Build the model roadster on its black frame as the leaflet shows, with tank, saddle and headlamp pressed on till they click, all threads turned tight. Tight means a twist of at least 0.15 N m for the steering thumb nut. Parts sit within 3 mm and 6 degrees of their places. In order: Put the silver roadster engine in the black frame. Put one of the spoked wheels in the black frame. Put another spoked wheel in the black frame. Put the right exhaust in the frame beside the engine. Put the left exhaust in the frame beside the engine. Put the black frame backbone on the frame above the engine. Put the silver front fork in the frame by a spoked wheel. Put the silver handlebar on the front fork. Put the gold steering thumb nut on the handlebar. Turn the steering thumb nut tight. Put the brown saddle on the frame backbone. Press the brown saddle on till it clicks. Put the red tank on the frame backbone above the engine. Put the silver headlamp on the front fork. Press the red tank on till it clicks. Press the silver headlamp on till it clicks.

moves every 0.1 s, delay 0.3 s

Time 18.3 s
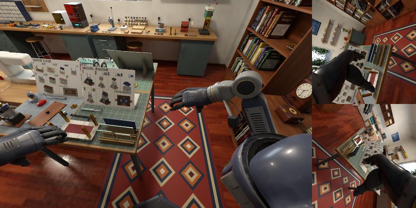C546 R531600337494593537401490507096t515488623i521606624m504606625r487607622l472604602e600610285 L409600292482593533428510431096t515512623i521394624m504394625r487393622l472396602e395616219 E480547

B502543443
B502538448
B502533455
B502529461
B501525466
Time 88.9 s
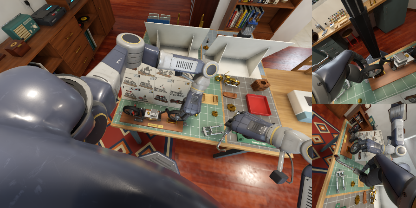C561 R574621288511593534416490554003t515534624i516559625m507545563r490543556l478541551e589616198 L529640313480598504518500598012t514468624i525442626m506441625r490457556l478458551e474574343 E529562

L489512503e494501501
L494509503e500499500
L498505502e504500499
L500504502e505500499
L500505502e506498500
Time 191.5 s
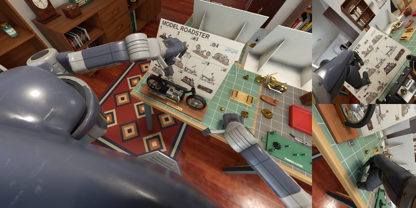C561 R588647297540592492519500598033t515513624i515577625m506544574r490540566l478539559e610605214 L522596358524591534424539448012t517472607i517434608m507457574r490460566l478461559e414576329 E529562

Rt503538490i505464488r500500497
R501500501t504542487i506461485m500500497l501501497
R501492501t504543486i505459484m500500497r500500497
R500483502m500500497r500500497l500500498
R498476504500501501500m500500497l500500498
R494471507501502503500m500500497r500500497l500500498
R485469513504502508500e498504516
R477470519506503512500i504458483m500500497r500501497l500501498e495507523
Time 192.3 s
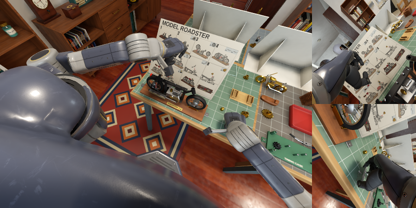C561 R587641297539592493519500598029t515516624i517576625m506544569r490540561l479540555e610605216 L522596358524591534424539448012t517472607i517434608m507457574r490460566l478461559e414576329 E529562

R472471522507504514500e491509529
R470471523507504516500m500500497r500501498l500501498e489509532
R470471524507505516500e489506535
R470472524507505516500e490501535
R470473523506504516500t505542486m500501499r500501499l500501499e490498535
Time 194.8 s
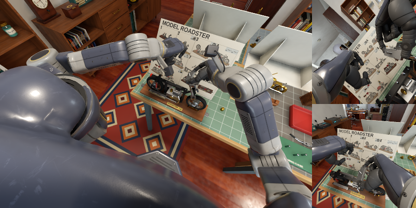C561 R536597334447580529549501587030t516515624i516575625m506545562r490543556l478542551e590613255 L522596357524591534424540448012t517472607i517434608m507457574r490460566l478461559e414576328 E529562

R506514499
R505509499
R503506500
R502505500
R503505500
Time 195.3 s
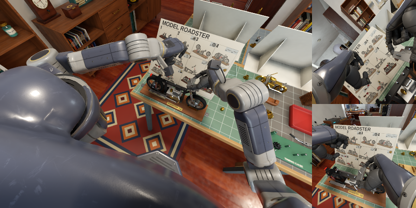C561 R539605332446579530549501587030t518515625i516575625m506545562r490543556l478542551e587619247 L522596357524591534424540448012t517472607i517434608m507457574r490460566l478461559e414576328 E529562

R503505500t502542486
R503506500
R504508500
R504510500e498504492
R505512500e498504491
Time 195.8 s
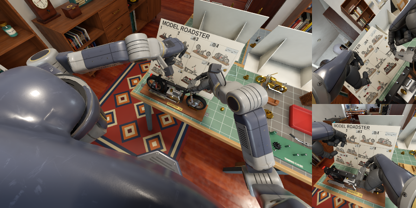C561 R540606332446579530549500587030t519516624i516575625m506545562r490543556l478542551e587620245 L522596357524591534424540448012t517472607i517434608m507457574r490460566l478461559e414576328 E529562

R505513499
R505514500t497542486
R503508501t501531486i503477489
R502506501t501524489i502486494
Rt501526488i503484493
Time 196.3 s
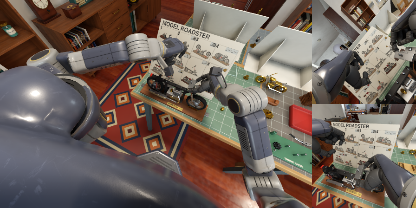C561 R542609331446579530549500587004t518531622i518554620m506545562r490543556l478542551e587621242 L522596358524591534424540448012t517472607i517434608m507457574r490460566l478461559e414577329 E529562

Rt501527487i503482491
Rt501529485i504480489
R502505501t502531484i505478487
Ri505477487
Rt502532483i505477486 Lt500502504i499496505
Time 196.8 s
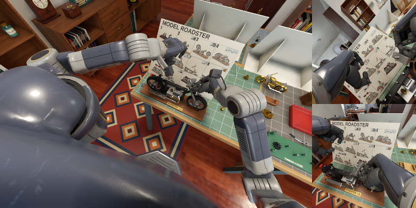C561 R542610331446579530549500587000t519538621i518546619m506545562r490543556l478542551e586622241 L522596358524591534424540448012t517472607i517434608m507457574r490460566l478461559e414576329 E529562

Rt502533483i506476485 Lt501513513i498484514
Rt502534482i506475484 Lt501526517i498470516
Lt499534512i499467509
Rt502535481i506474483 Lt499527504
Rt502534481 Lt497515499i500491499
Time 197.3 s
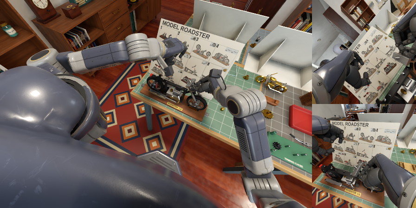C561 R542610331446579530549500587000t519538622i518546621m506545562r490543556l478542551e586622241 L522596357524591534424540448025t518480616i515423619m507457574r490460566l478461559e414576328 E529562

hold
Rt502533480i506475482
Rt502534480i506474482 L502502501499500500500t499495501i500503501
L505503497495500498500t500488501i500511501
L507503493490499496500t500485501i500512501
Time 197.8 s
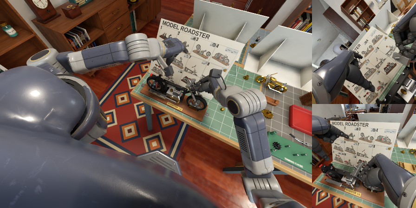C561 R542610331446579530549500587000t519538623i518546621m506545562r490543556l478542551e586622241 L522596357524591534424540448070t515511623i515396624m507457574r490460566l478461559e414576328 E529562

L509504491487498494500t500488500i500511500
Rt502535481 L510504490485498494500t500498500i500501500
Ri506474483 L510505489485498494500t500493500i500507500m500500499r500499499l501500499
Ri506473483 L510505489485498494500t500497500i500501500m500500501r500499500l501500500
Rt502536480i506473482 L510505489485498494500t500492500i500506500m500500499r500500499
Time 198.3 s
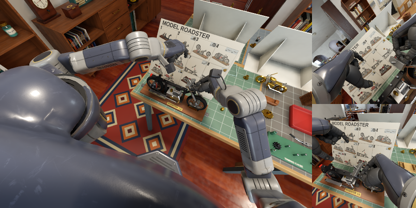C561 R542610331446579530549500587000t519538623i518546621m506545562r490543556l478542551e586622241 L524597353530593520428536440047t515496624i515410626m507457574r490460566l478461559e416579329 E529562

Ri506472481 L510505489484498495500t500501500i500499500m500500501r500500501l500500501e498504497
Rt502537480 L510505489484498495500
Ri506472481 L510505489485499495500i500499500
L509506489485499495500
Ri506471481 L509506490485498496500
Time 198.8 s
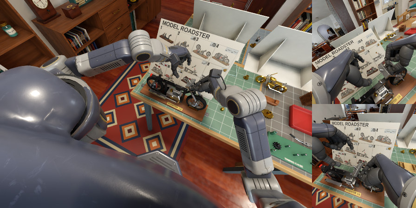C561 R542610331446579530549500587000t519538623i518546622m506545562r490543556l478542551e586622241 L529599346540592494434524429041t515491625i515413626m507457574r490460566l479461559e418584329 E529562

Rt502538479 L509505491487498497500
Ri506471480 L508504493489499497500
Rt502539478i506470479
L502502500498500500500
hold
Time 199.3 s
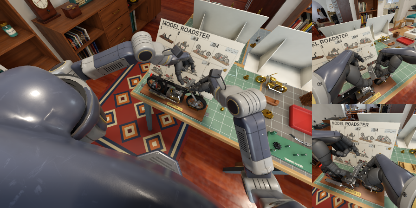C561 R542610331446579530549500587000t519537624i518545622m506545562r490543556l478542551e586622241 L534601338548583472438509422044t515494625i515413626m507457574r490460566l479461560e421589328 E529562

hold
hold
hold
hold
L503501501
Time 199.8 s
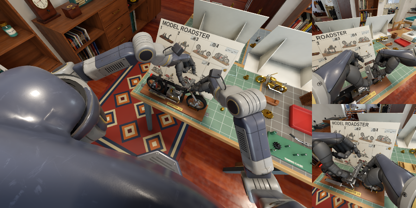C561 R542610331446579530549500587000t519537624i518544622m506545562r490543556l478542551e586622241 L534601338548582469438507422044t515494625i515413626m507457574r490460566l479461560e421590328 E529562

hold
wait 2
L501505500500501497500
L500508499501502493500
L499508499501503492500
L500507498501503492500
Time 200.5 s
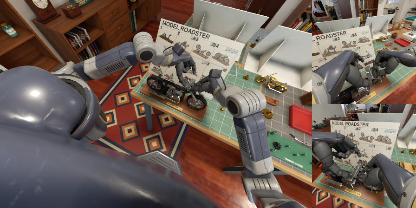C561 R542610331446579530549500587000t519537624i518544622m506545562r490543556l478542551e586622241 L534601338548582469438507422044t515494625i515413626m507457574r490460566l479461560e421589328 E529562

L503508498501501494500
L505509498500501497500
L506509498500501499500
L507509499e496503493
L505506499
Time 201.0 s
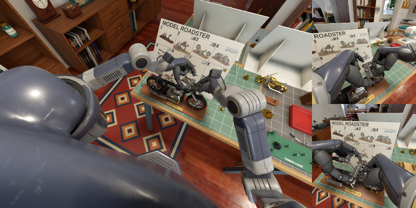C561 R542610331446579530549500587000t519537624i518544622m506545562r490543556l478542551e586622241 L535605336558575468437517425044t515494625i515413626m507457574r490460566l479461560e418599318 E529562

hold
hold
hold
Lt500496500i500503500
hold
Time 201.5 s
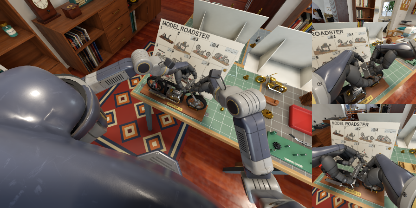C561 R542610331446579530549500587000t519537624i518544622m506545562r490543556l478542551e586622241 L536608335558575468436517425044t515494625i515413626m507457574r490460566l479461560e418600318 E529562

Li500503500
Lt500497500i500503500
Lt500497500i500504500
Lt500497500i500504500
Lt500497500i500504500
Lt500497500i500505500
Lt500496500i500505500
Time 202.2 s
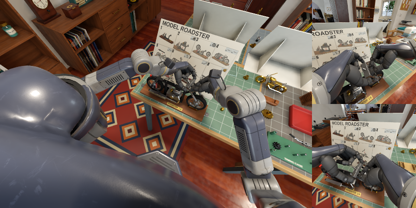C561 R542610331446579530549500587000t519537624i518544622m506545562r490543556l478542551e586622241 L536608335558575468436517425035t515488625i515418626m507457574r490460566l479461560e418600318 E529562

Lt500501500i500501500
Lt501485498i502515497m500500498r500500498l500500499
Lt502469493i504531492m500500497r500500497l500500497
Lt504458486i506541485m500500497l501500497
Li505540485m500500497r500500497
Lt504457485i506542484m500500497r500500497l501499498
Lm500500497l501500498
Lm500500497r500500497l500500498
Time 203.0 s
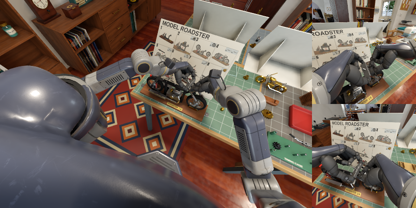C561 R542610331446579530549500587000t519537624i518544622m506545562r490543556l478542551e586622241 L536608335558575468436517425028t515484624i514424625m507457571r490460563l479461557e418600318 E529562

Lm500500497l500500498
Ri506471480
Li504543483m500500497r500499497l500499498
Rt502541477
Ri507471479
Ri507470479 Lt505458485m500499498r500499499l500499499
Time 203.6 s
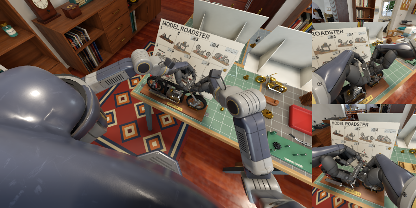C561 R542610331446579530549500587000t519536624i518544622m506545562r490543556l478542551e586622241 L536608335558575468436517425028t515483624i517423625m507457566r490460559l479460553e418600318 E529562

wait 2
R501501501 Lt506458485m500499500r500499499
R501497500500500500500
R501494499t503542477
R502492497
R504491495i507469478
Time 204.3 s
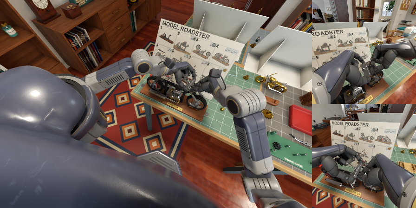C561 R542610331446579530549501587000t517536624i518544623m506545562r490543556l478542551e586621241 L536608335558575468436517425029t515483624i516423625m507455563r490458556l478458551e418600318 E529562

R506490494
R509488490
R513487487
R517497487t506542477
R520509489e495510477
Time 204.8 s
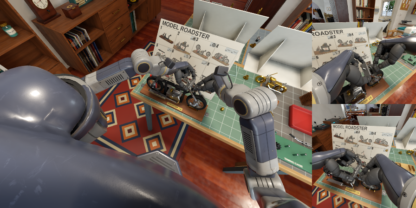C561 R544603327446579530549500587000t515536624i518544623m506545562r490543556l478542551e588620242 L536608335558575468436517425029t516483624i516423625m507455563r490458556l478458551e418600318 E529562

R514510493t504536482i505476484m500501498r500501498l500500499
R506505499t503528488i504483490m500501497l500501498
Rt501519492i502491495r500501498
Rt501510496i501500499m500501498r500501498l500501498
Rt500503498i501505501m500500501r500501500l500499500
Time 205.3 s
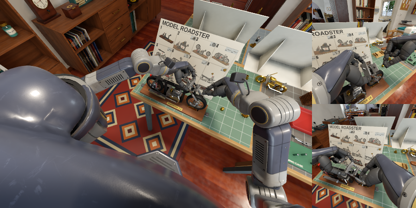C561 R550604322446578530549500587000t515536625i518544623m506546561r490543554l478543550e587622236 L536607335558575468436517425029t516483624i516423625m507455563r490458556l478458551e418600318 E529562

Ri501504501m500499504r500499503l501498503 L501499501
Ri500502501m500498506r500499505l502498504 L499496502
Rt500507498i500495499m500498506r500498505l501498504 L499495502500499502500
Rt500495501i499505501m500499511r500497510l501498509 L500497501500498504500
Rt499497501i499503501r500498508 L502499500500497505500
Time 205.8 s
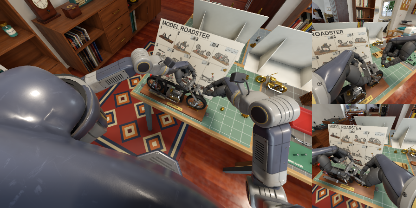C561 R550604322446579530549500587000t515538623i518551624m506545562r490543555l478542550e587622236 L536607335558575468436517425029t516483624i516423625m507455563r490458556l478458551e418599318 E529562

Rt500498501 L502500501500497505500
Rm500500502 L502500500500497505500
Rt500502501i500499500 L502500500500497505500
R501501501t500503500 L503500500500497505500
Rt500503500i500498500 L502500500500496506500
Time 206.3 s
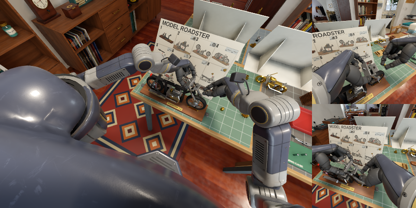C561 R550604322446579530549500587000t514536624i517554626m506544574r490540566l479539560e587622236 L535605335553580471439512422029t516483624i516423625m507455563r490458556l478458551e420596323 E529562

Rt501504500 L502499499500496506500
L503499499500497505500
Rt501505498i501492497 L503500500500497505500
Rt503522491i504476489m500500497r500500498l500500498 L502500500500497505500
Rt504529486i506470484r500500497 L502500500500497505500
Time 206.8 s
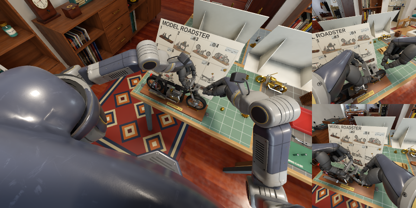C561 R550604322446579530549500587000t515540625i517553626m506544574r490540566l479539560e587622236 L536604334546585474443506418029t516483624i516423625m507455563r490458556l478458551e425592329 E529562

Rt503520491i504480490m500500497r500500497l501500497 L502500500501496505500
Rt502510496i502490496m500500497r500500497l501501497 L502500500501496505500
Rt502501499i501499499m500500497r500500497 L503500499500497505500
Rm500500497r500500497l500500498 L502500500500497504500
Rt501501499m500500497r500501497l500500498 L502500501
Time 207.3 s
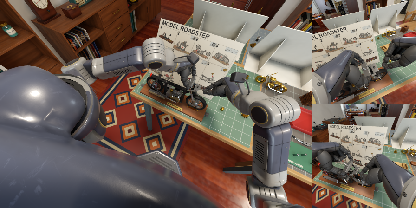C561 R550604322446579530549500587000t513541624i517550625m506544570r490540563l479540557e587622236 L536604334540589478449502414029t516483624i516423625m507455563r490458556l478458551e430588334 E529562

Rr500501498
Rm500500499r500501500
Rm500500501
Rl500500501
hold
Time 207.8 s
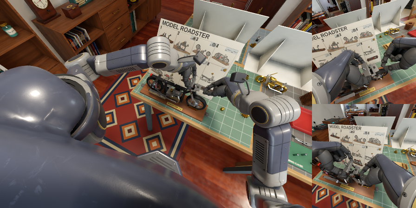C561 R550604322446579530549500587000t514539623i518551625m506544566r490541559l479540554e587622236 L536603333537590479451500413029t516483624i516423625m507455563r490458556l478458551e433586336 E529562

Rr500500501 L501502501499500499500
Rt500497500i499503501m500500507r500499506l500499505 L501503501499501498500
Rt501500500i500502501 L501504500499501498500
Rt501500501 L502504500e495500498
L502504500e497498499
Rt500501501i500499500 L503504501e497499499
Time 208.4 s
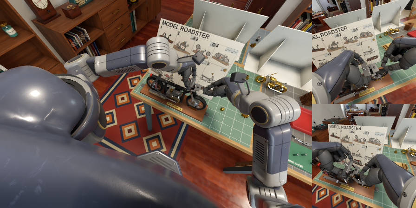C561 R550604322446579530549500587000t514539623i517551625m506543569r490541562l478540556e587622236 L536604333538590478451500413029t516483624i516423625m507455563r490458556l478458551e432587335 E529562

Rt500503500 L503504500
Rt501504498i500495498 L502504500
Rt502520491i503479490m500500498r500500498l501500498 L502504501
Rt505533482i507466480m500500497r500500497 L502504501
Rt504528486i506472484m500500497l501501497 L502504501
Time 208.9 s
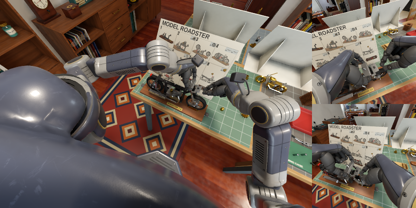C561 R550604322446579530549500587000t515539625i517553626m506544574r490540566l478539559e587622236 L537606333539589478451500413029t516483624i516423625m507455563r490458556l478458551e432588335 E529562

Rt504519491i505480490m500500497r500500497l501501497
Rt504510496i503490496m500500497r500500497 L501502501
Rt503500499i502499499m500500497r500500497l500500498
Rt502499499i501500500m500500497r500500497l500500498
Rm500500497r500501498l500500498
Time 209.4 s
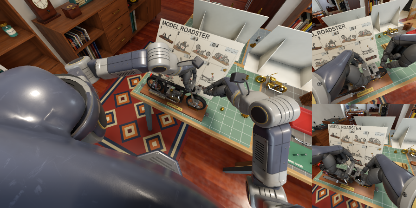C561 R550604322446579530549500587000t512542623i517549625m506544570r490540562l479540556e587622236 L538607333539589478450500413029t516483624i516423625m507455563r490458556l478458551e432589335 E529562

Ri499499500l500501499
Rm500500499r499501500
Rt502514495i502486494m500500501r499500501l500500501
Rt504528487i506472484r500500501
Rt505533481i505468478m500501498r500501498l500500499
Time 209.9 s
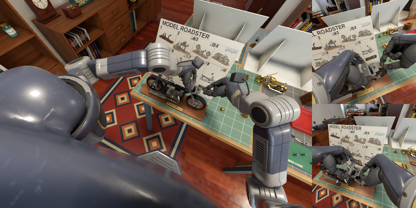C561 R550604322446579530549500587000t514539622i518551625m506544566r490541559l479541553e587622236 L538607333539589478450500413029t516483624i516423625m507455563r490458556l478458551e432589335 E529562

Rt505521489i501480487m500500497r500501497l500501498
Rt506505498i503498498m500500497 Lt503458485r499499500
Rt505494505i500511506m500500497r500501497l500501498
Rt504487508i499517508l500501498 L501502500
Rt504487507i500516507m500501498r500501499 L502504500500500501500
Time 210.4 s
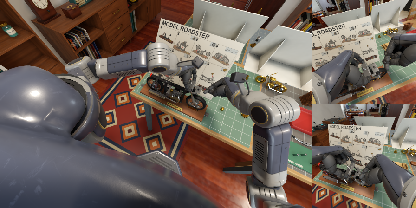C561 R550604322446579530549500587000t509554616i520533616m506545565r490542557l478541552e587622236 L538607333539589478450500413029t516483624i516423625m507455563r490457556l478458551e432589335 E529562

Rt503488505m500500501r500500502l501499501 L503505500500500502500
Rm500499503r500499503l501498503 L503506500
Rt503493502m500499504r500499504 L503506500
Ri501507503m500499504l500499502 L502506500
Rl500500502 L502506500
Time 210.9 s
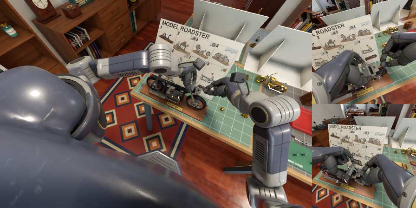C561 R550604322446579530549500587000t509546621i520544621m506545564r490542557l478541552e587622236 L538608332538590478451499413029t516483624i516423625m507455563r490457556l478458551e433589335 E529562

L502506500
Rr500500501 L502505500
Rt503513495i502488494m500500501
Rt505528486i504473485m500501500l501500500 L501502501
Rt507534479i503468479m500501498r500500498l501500498
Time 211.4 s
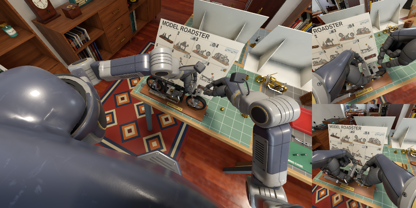C561 R550604322446579530549500587000t511540623i521551624m506544568r490542560l478540555e587622236 L539611331538590478451499413029t516483624i516423625m507455563r490457556l478458551e434590335 E529562

Rt504519489i502484491m500500497l500501498
Rt505506498i504494497m500500497r500501497l500501498 E493498
Rt504497504i502506503m500500497r499501497l500501498 E471492
Rt503490507i501512505 E439483
Rt503486508i501516506m500500497r500501498l500501498 E410475
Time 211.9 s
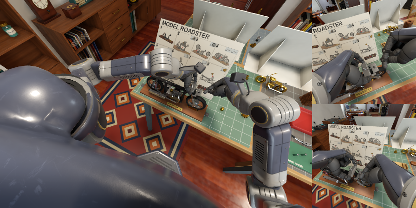C561 R550604322446579530549500587000t509556616i520534616m506545566r490542558l478541553e587622236 L539611332538590478451500413029t516483624i516423625m507455563r490457556l478458551e433590334 E529562

Rt501487506m500499499r500501500l500500499 E395471
Rm500499501r500500502l501499501 E400473
Ri500504501m500499503r500499503l501498503 E424480
Rm500499504r500499503
Rt502501499i500499500r500499502
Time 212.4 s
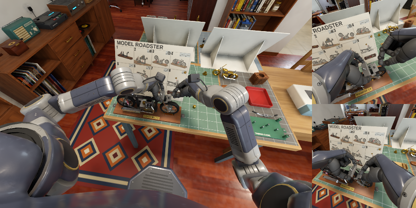C555 R513606333439579507512500599000t509544624i521548622m506545563r490543556l478542551e579624268 L498613338543590494487500401029t516483624i516423625m507455563r490457556l478458551e400592301 E506555

Ri499498500l500500501
Rl500500501
Rm500500501r500500501
Rt502502500
Ri500499500
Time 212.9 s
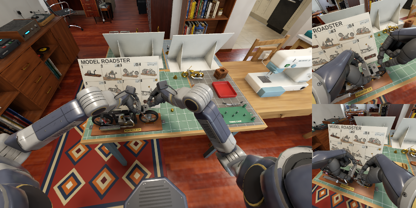C552 R491607333438579495492500600000t511540624i520549623m506544568r490542560l478540554e570625283 L477614335544590503508500400029t516483624i516423625m507455563r490457556l478458551e388593279 E495552

Rt502501500i500501501
Rt501491503i500510503m500499510
Rt499475502i501529504m499504531r500499501l501500501
Rt502463500i504549501m499537552r500498503l500500502
Rt502460496i504540499m500562545r500498504l500500503
Rt502470496i503525497l500500503
Rt501482496r500500502
Rt500492498m501510499r500501502
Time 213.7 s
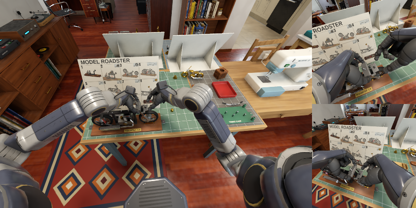C552 R491607333438579495492500600047t513512627i522588627m504561614r490540562l478540556e570625283 L477614335544590503508500400029t516483624i516423625m507455563r490457556l478458551e388593279 E495552

Ri500502499l500499501
Rt501499500i500501500
hold
hold
Ri500502500
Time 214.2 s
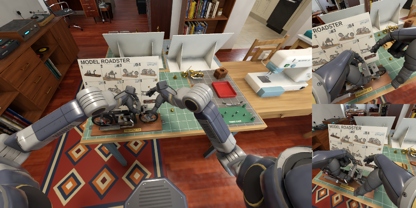C552 R491607333438579495492500600096t514488623i524604624m506606625r490540566l478539559e570625283 L477614335544590503508500400029t516483624i516423625m507455563r490457556l478458551e388593279 E495552

hold
hold
hold
hold
Lt505458485
hold
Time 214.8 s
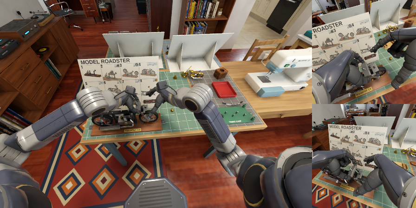C552 R491607333438579495492500600096t515488623i524604625m506606625r490540566l478539559e570625283 L477614335544590503508500400029t516483624i516423625m507455563r490457556l478458551e388593279 E495552

hold
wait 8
Rt500508502i500497501m500496500 Lt503466490i503535489
Rt500517501i500488500m500488500 Lt501486498i501514498
Rt500516501m500488500 Lt499501500i501499500
Rt500512500i500491499m500488500 Lt499502500i502498500
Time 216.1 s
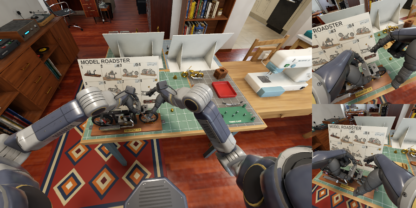C552 R491607333438579495492500600096t515489623i524604625m506605625r490540566l478539559e570625283 L477614335544590503508500400029t517483624i515423625m507455563r490457556l478458551e388593279 E495552

Rt500513500i500490500m500488500 Lt499503500i501497500
Rt500514500i500487500m500488500 Lt500504499i501497500
Rt500513500i500488500m500488500 L500501502t499507499i500494500m500501505r500500503l500501503
R502502502t500510500i500488500m500488500 L499499502t499504500i500496500m500502507r500502506
R512504505500500498500t500509500i500488500m500488500 L495492501t499501500i499500500m500502508r500501504
